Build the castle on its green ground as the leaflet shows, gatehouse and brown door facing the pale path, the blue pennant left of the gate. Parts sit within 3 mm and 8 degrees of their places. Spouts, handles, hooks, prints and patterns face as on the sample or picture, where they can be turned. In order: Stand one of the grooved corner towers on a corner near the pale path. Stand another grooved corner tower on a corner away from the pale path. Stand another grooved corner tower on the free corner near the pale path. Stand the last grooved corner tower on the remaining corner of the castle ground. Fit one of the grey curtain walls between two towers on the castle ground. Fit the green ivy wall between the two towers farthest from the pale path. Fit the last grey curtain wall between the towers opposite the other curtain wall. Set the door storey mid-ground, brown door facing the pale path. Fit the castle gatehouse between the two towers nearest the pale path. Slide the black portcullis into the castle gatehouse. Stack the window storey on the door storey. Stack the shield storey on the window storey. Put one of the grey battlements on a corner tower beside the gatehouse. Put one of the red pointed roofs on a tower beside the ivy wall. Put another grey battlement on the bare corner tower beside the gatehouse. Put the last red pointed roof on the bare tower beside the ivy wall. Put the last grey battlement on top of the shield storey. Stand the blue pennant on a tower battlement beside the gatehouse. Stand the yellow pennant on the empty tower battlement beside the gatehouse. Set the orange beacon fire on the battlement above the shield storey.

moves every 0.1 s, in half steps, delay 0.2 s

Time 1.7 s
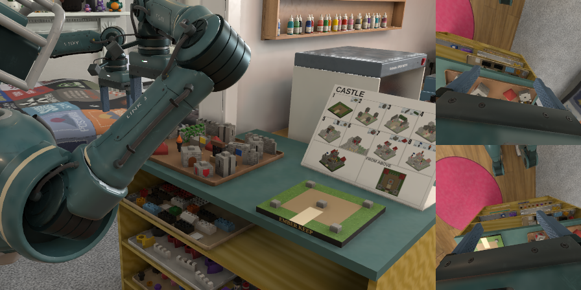C519 R468562467500600500425500566110e498520400 L428585549500600500424500565110e355541537

hold
R500496500 L500496500
R500484500e500484500 L500484500e500484500
R500468500e500466500 L500468500e500466500
R500454500e500456500 L500454500e500456500
R500446500e499454501 L500446500e501454499
R500448500e499456501 L500448500e501454499
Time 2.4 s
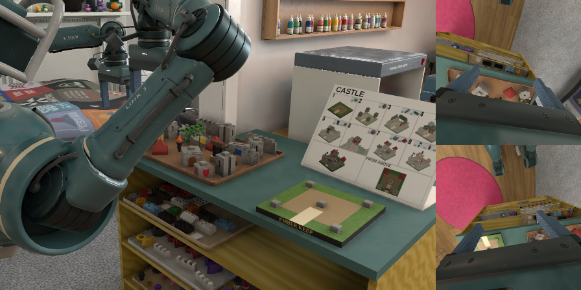C519 R468556467500600500425500566110e498514400 L428578549500600500424500565110e355535536

R500456500e500458500 L500456500e500456500
R500460500e500458500 L500460500e500458500
R500460500e500458500 L500460500e500458500
R500460500e500458500 L500460500e500460500
R500462500e500458500 L500462500e500460500
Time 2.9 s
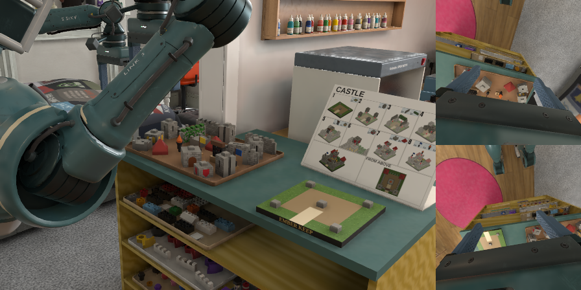C519 R468543467500600500425500566110e497502400 L428566549500600500424500565110e355523536

R500470500e503460500 L500470500e499462501
R500484500e503474500 L500482500e499474501
hold
R500500500
L500500500
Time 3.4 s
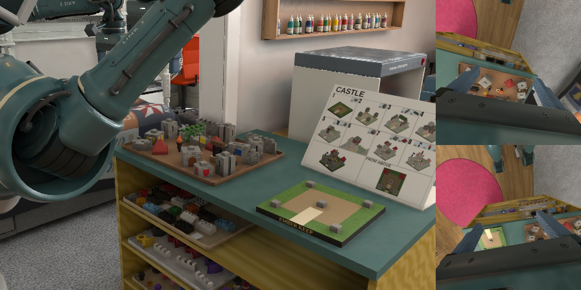C519 R468537467500600500425500567110e498495400 L428560549500600500424500565110e355515537

hold
hold
B502502501
B507505504
B514510508
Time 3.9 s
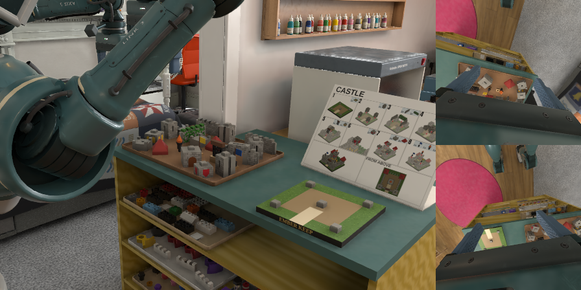C519 R468537468500600500425500566110e498495400 L428560549500600500424500565110e355516537

B521516513
B527521517
B532525520
B537529522
B541532525
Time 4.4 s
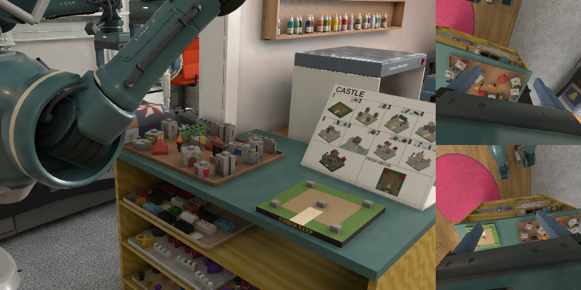C519 R466537486500600500422500563110e500495420 L422560566500600500421500562110e350515549

B545535527
B547537529
B548538529
B549539530
B550539530
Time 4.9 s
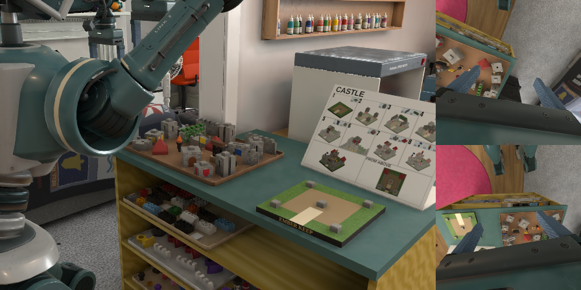C519 R460537524500600500416500554110e500495461 L408560598500600500415500553110e338515575

B549539530
B547537529
B544535527
B540531525
B535528522
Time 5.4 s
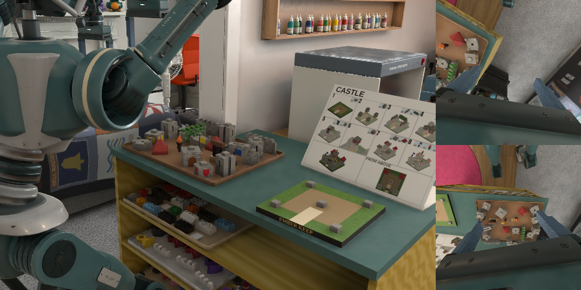C519 R450537563500600500411500545110e496495505 L390560632500600500410501544110e323516600

B531524519
B526520515
B520515512
B513510508
B506505504
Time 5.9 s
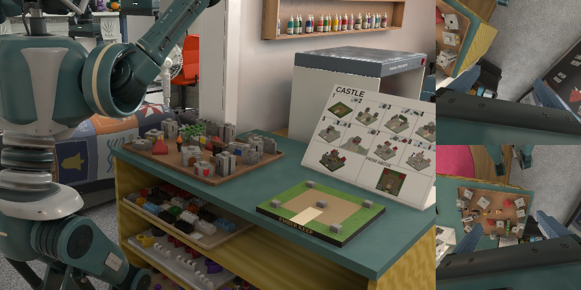C519 R441537586500600499408500539110e491495531 L377560651500600499407501538110e312516615

hold
hold
hold
hold
hold
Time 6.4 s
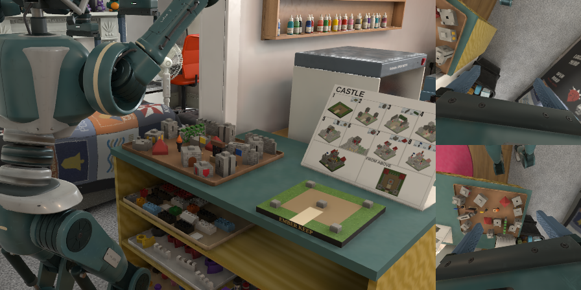C519 R440537588500600500408500538110e490495534 L375560652500600500407500537110e311515616

E488505
E461514
E430526
E409533
E409534
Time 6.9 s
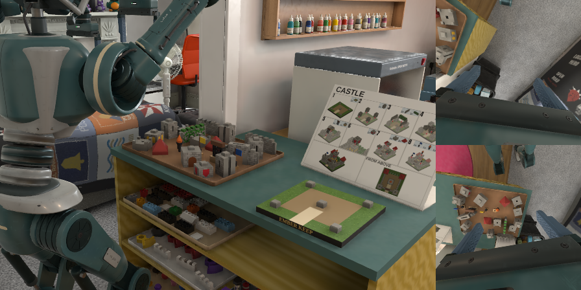C519 R440537588500600500408500538110e490495534 L375560652500600500407500537110e311515616

E431525
hold
hold
hold
hold
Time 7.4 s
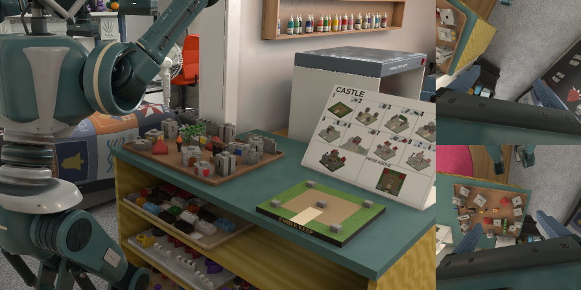C519 R440537588500600500408500538110e490495534 L375560652500600500407500537110e311515616

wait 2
R500500500500500500460
R502494504500500500460
R503492512500502500460
R509510526500504500460
R511534540500508500464
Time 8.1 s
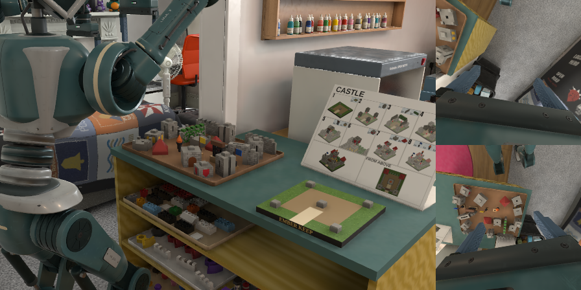C519 R440536589500600500408500539091e490495534 L375560652500600500407500537110e311515616

R517558552500512500500
R520572558500514500500e502520536
R520582561500514500500e499524539
R520586561500514500500e500528542
R518588560500514500500e498534543
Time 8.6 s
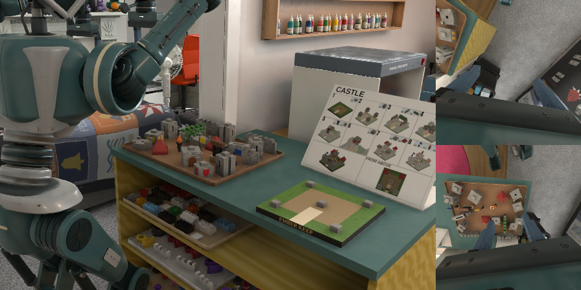C519 R445551602500600499412500548055e490500543 L375560652500600500407500537110e311515616

R519588563502514501500e496536546
R519588563503514500500
R520588561501514498500
R520588561500514500500
R520588561500516500500
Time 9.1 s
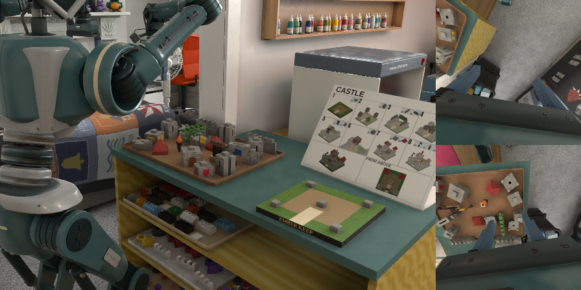C519 R450575619500600499419501559055e489510556 L375560652500600500407500537110e311515616

R518588560502516501500e482546546
R517586559503514500500
R517584554501512498500
R515580548500510500500
R511568535502508501500
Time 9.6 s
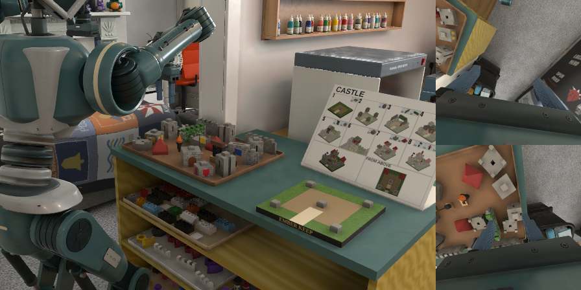C519 R455598634500600499428501569055e484524569 L375560652500600500407500537110e311516616

R507554525
R503536512
R501522506
R500510503
R500504500
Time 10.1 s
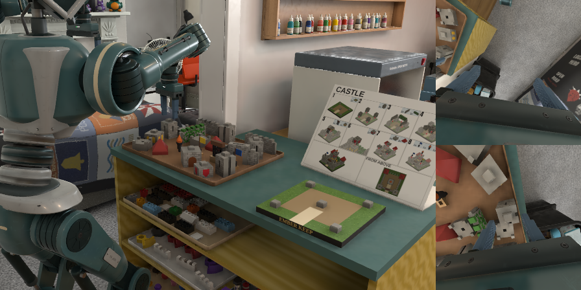C519 R457611640500600499430500572055e481533573 L375560652500600500407500537110e311516616

hold
hold
hold
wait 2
Re510518500
Re518536498
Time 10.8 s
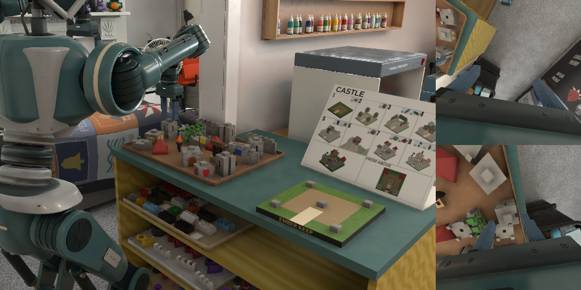C519 R457612640500600500430500572055e481533574 L375560652500600500407500537110e311516616

Re520542497
Re516542499
R499498502e513546499
Re510546500
hold
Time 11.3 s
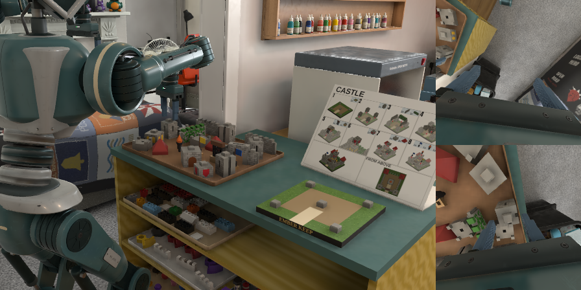C519 R457612640500600499430500572055e486544573 L375559652500600500407500537110e311515616

hold
R500500500
R500500500
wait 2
R500506497
R497514493498502499500
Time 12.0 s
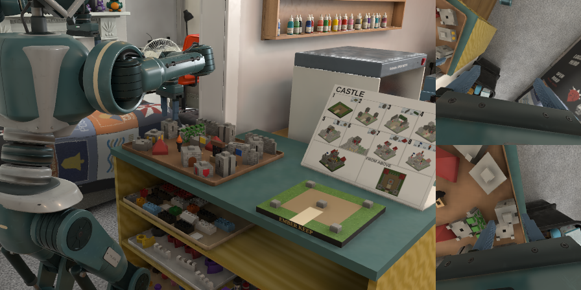C519 R457612640500600499430501572055e487547572 L375560652500600500407500537110e310515616

R499526494
R498532499
R500532500
R500528500
R500520500
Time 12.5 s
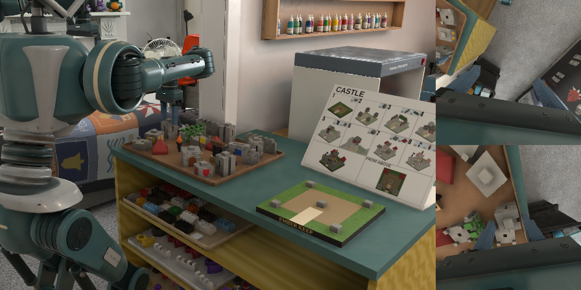C519 R457618639501600498431502572055e486550573 L375560652500600500407500537110e310515616

R500514500
R500508500
hold
hold
R500498500500500500484
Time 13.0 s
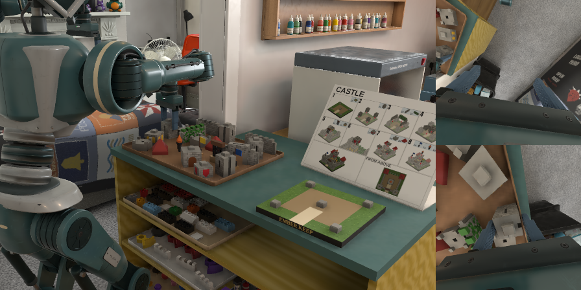C519 R457622639501600499431501572055e486552573 L375560652500600500407500537110e310515616

hold
hold
R500500500
R500498500
R500490500
R500476500
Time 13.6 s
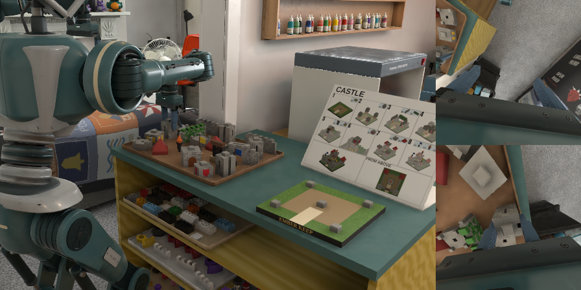C519 R457621639501600499431501572044e486552573 L375560652500600500407500537110e310515616

R500454500
R501436498
R508424486500502500500
R518424468500508500500
R534436443500516500500
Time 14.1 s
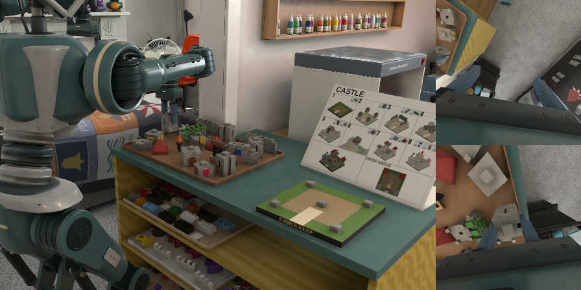C519 R457611639501600499431501572044e488545571 L375560652500600500407500537110e310515616

R546452422500524500500
R553472410500528500500
R555484404497528500500
R557494400497528500500
R557498403500530500500
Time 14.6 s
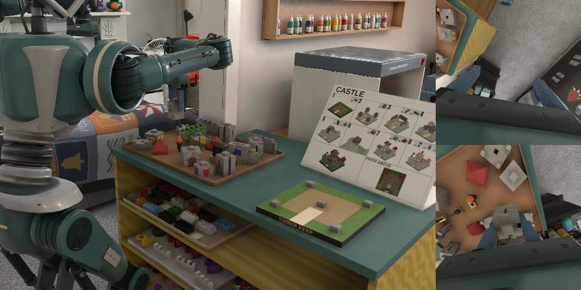C519 R467598621501600500446501584044e505539553 L375560652500600500407500537110e310515616

R558500402500530500500
R556500402497530500500e539502398
R556500402497530500500e532506395
R556500402498530499500e525510390
R557500403498530499500
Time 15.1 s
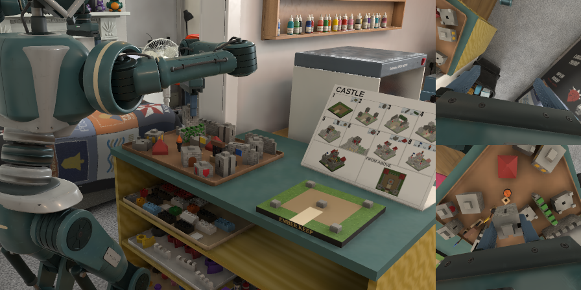C519 R482597595500600499470501595044e517540526 L375560652500600500407500537110e311516616

R557500403500530500500
R558500402500528500500
R556498405500528500500
R557498403498530499500
R557498403498530499500
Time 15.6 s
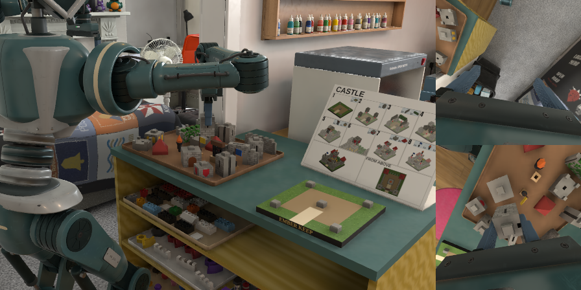C519 R497597569500600500496500600044e519547494 L375560652500600500407500537110e311515616

R556500405498528499500
R556500405500528500500
R556500402500530500500e449542414
R557498403498530499500
R556498405498530499500e445518429
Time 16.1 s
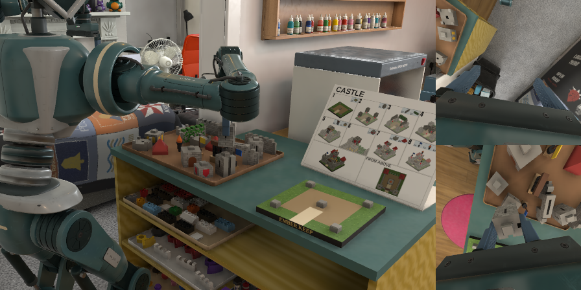C519 R511596543500600500523500597044e508557467 L375560652500600500407500537110e311516616

R556498405500528500500e443490432
R556500405500528500500e444470437
R557502403498530499500e447462447
R556506405498530499500e453472459
R555514406498528499500e459492468
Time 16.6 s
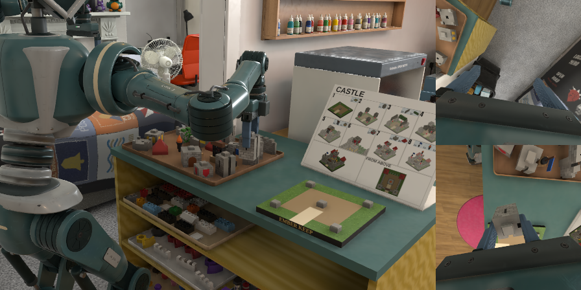C519 R526596517500600500549500587044e493554450 L375560652500600500407500537110e311516616

R550528413500526500500
R544540426500522500500
R529548449498514499500
R517548473498506499500
R508538489
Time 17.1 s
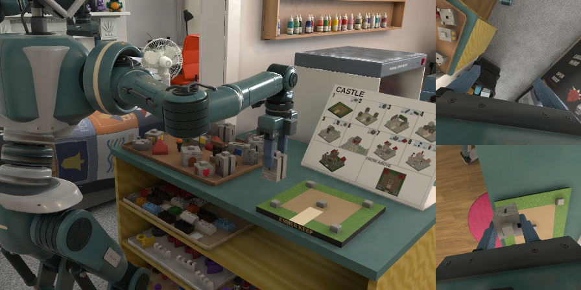C519 R539603494499600499568501574044e484553444 L375560652500600500407500537110e310515616

R502524497
R500510500e497508498
hold
hold
hold
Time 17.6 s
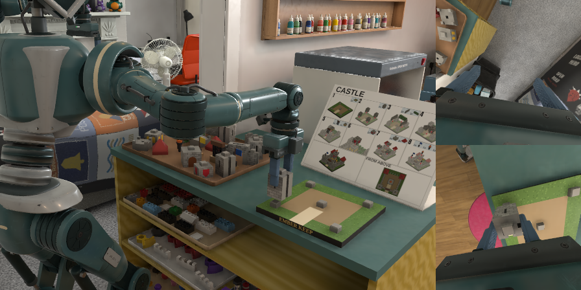C519 R541611492500600499569501573044e484555443 L375560652500600500407500537110e311516616

R499500502
R498502503
R496506502
R496508502
R495508504502502501500
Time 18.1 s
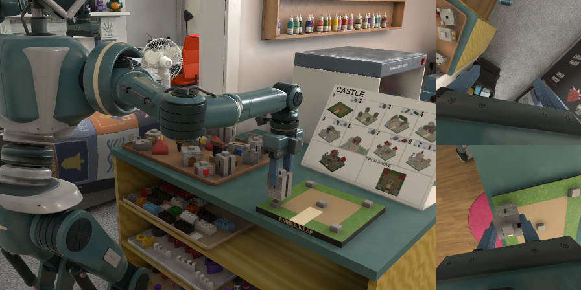C519 R540611492500600499569501573044e484555443 L375560652500600500407500537110e311515616

R494508505
R495508504
R496510502
R497510500
R499510502
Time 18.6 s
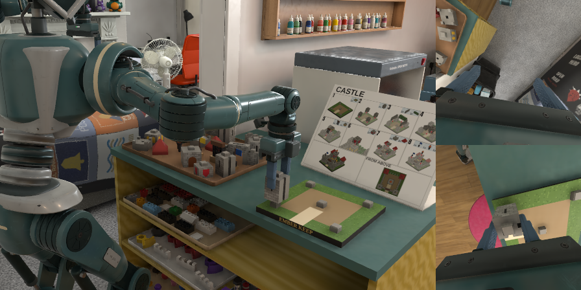C519 R539614493499600499569501572044e484555443 L375560652500600500407500537110e311515616

R500510500
R500510500
R500510500
R500512500
R500510500
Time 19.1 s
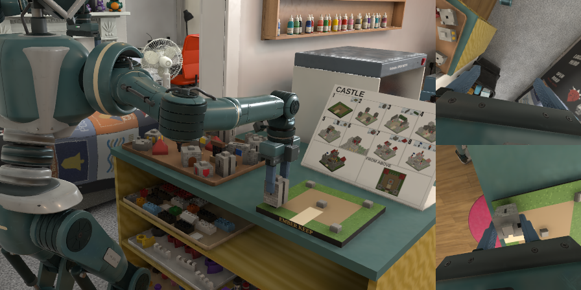C519 R539616493499600499569501572044e484555443 L375560652500600500407500537110e311515616

R500510500
R499508502
hold
hold
R500500500
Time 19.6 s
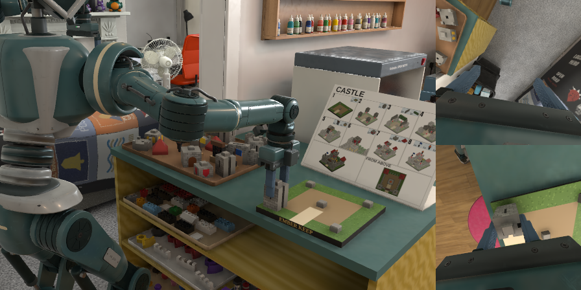C519 R539619493499600499569501572044e484555443 L375560652500600500407500537110e311515616

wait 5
R500500500500500500510
R500500500500500500509
hold
hold
R500496500
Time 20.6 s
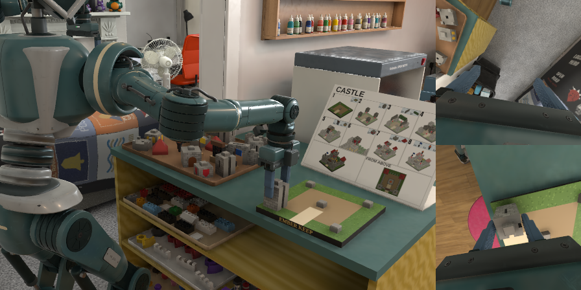C519 R539619493499600499569501572053e484555443 L375560652500600500407500537110e311515616

R500486500
R499470502
R495454506
R487448525500502500500
R473456552500506500500e516500512
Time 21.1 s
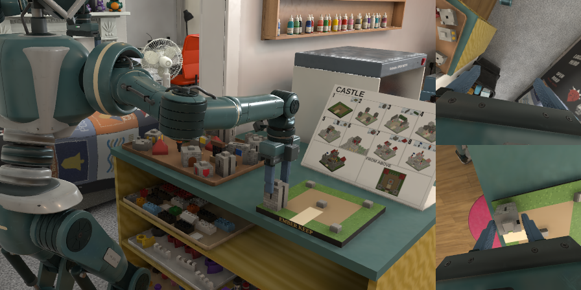C519 R538613494499600499569501572053e484554443 L375560652500600500407500537110e311515616

R459470574500508500500
R452484591500510500500
R447492597500512500500
R445494601502512501500e551500542
R445494601502512501500e556504553
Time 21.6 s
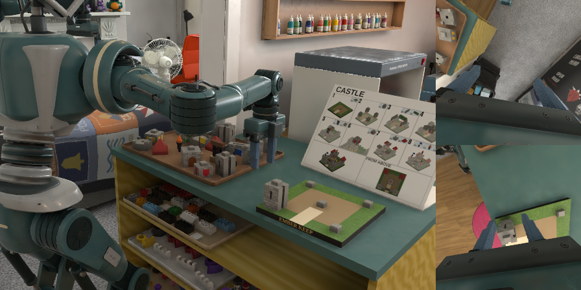C519 R528605513500600499575501567053e491552449 L375560652500600500407500537110e310515616

R446492599500512500500e560502563
R446492599500512500500
R449498591502512501500
R456506582502510501500
R467518563500508500500
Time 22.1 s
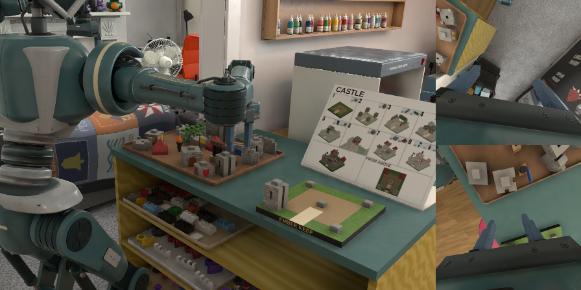C519 R514604540500600499581500558053e507552465 L375560652500600500407500537110e311515616

R478524541
R489524522502502501500
R497518508
hold
hold
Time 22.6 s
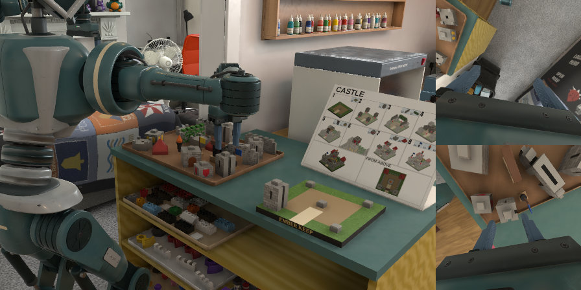C519 R509609550500600499584500555053e512551475 L375560652500600500407500537110e311515616

hold
R496506502
R495514504500498500500
R495530504
R499540502
R500540500
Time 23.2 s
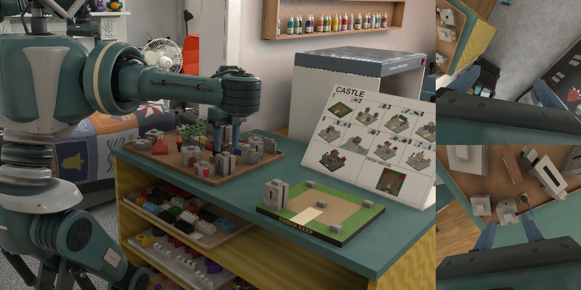C519 R508611550500600499583500556053e513551476 L375560652500600500407500537110e311515616

R501534498
R501524498
R500516500
hold
hold
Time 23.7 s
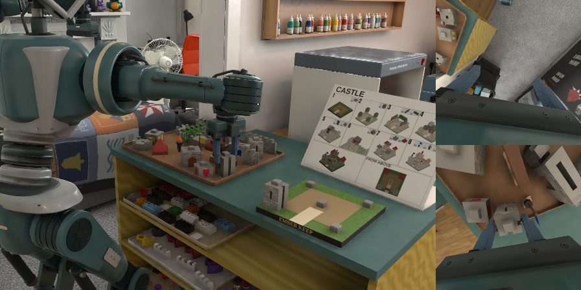C519 R508620550500600499583500556053e513551477 L375560652500600500407500537110e311515616

R500500500
R500500500500500500485
hold
hold
hold
hold
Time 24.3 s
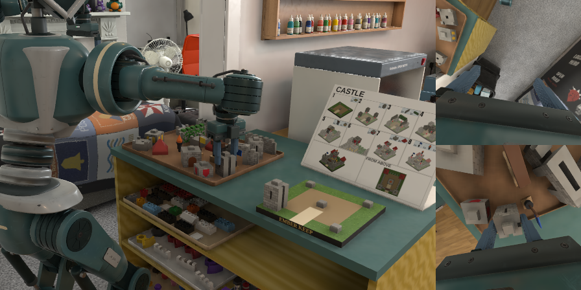C519 R508621550500600499583500556044e513551477 L375560652500600500407500537110e311515616

R500500500500500500494
R500494500
R500486500
R500468500
R500446500
R507428497500502500500
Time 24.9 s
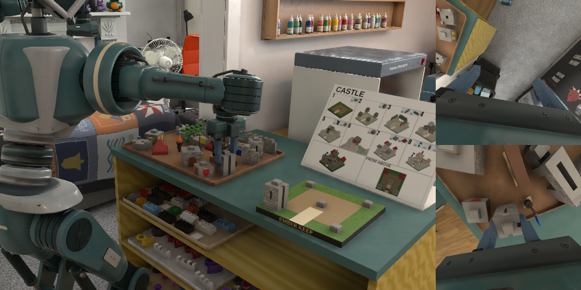C519 R508616550500600499583500556044e513551477 L375560652500600500407500537110e311515616

R515424493500506500500
R529436487498516499500
R544454483498528499500e493504485
R555474478500534500500e492506484
R556486476500536500500e490504483
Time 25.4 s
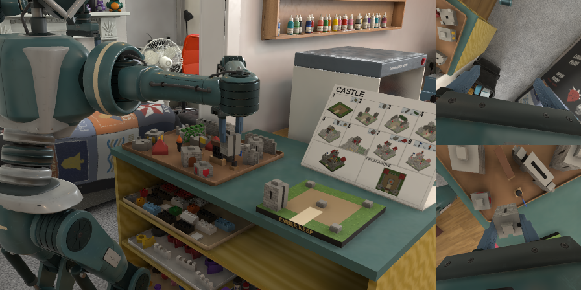C519 R514601548500600499589500546044e512551473 L375560652500600500407500537110e311516616

R558494475500538500500e492502487
R559498476500538500500e494502488
R559502476500538500500e494502491
R558504478498538499500e496500495
R558508475498538499500e498502496 Le499500502
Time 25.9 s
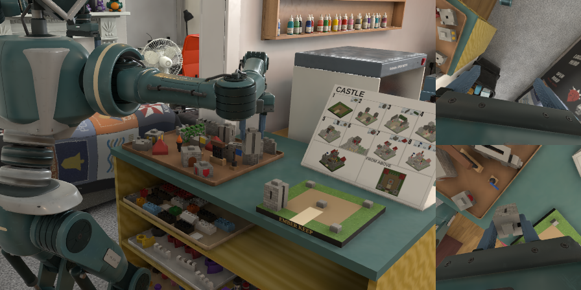C519 R529599541499600499599501513044e510551470 L375560652500600500407500537110e311516616

R556508476500538500500
R559508476501538498500
R558510475500538500500
R556508476500538500500
R558508478500538500500
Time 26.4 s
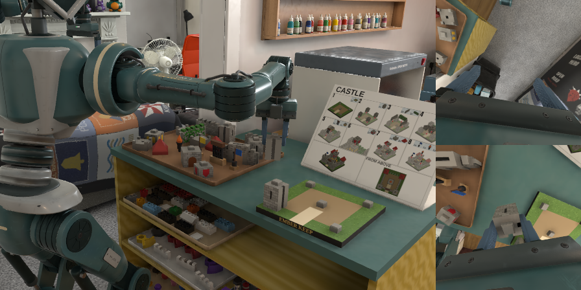C519 R545601534499600499597501477044e509551469 L375560652500600500407500537110e311516616

R559510476498538499500
R558512475498538499500
R555512478501536498500
R552516479501534498500
R546522481500530500500
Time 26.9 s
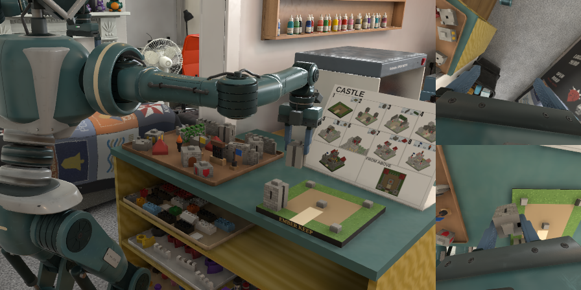C519 R560604528499600499584500445044e511551472 L375560652500600500407500537110e311516616

R538530485500522500500
R524530490500514500500
R512524494
R504514498
hold
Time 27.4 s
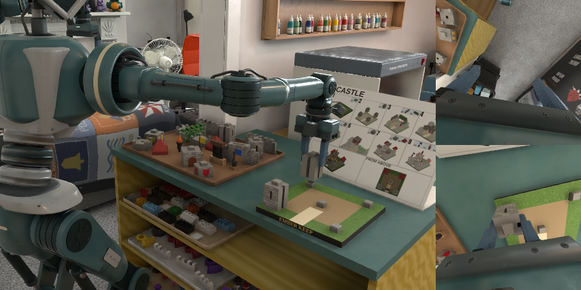C519 R568611524499600499572500431044e513551476 L375560652500600500407500537110e311516616

hold
hold
R498500499
R497502498
R496506499500498497500
R497508500
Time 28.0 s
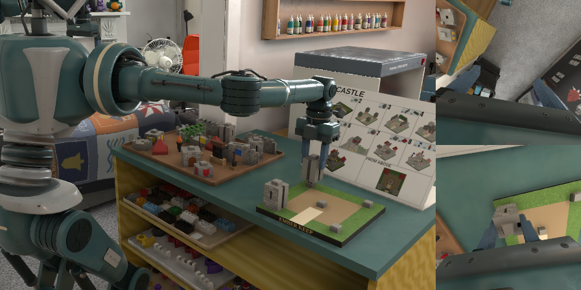C519 R568612524499600499573500431044e513551475 L375560652500600500407500537110e311516616

R500510500500500500500
R500510500
R500510500
R500510500
R500510500
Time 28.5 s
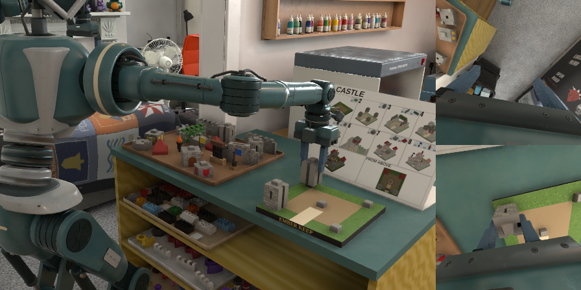C519 R568615524499600499573500432044e512551475 L375560652500600500407500537110e311516616

R500510500
R500508500
R500508500
R500506500
hold
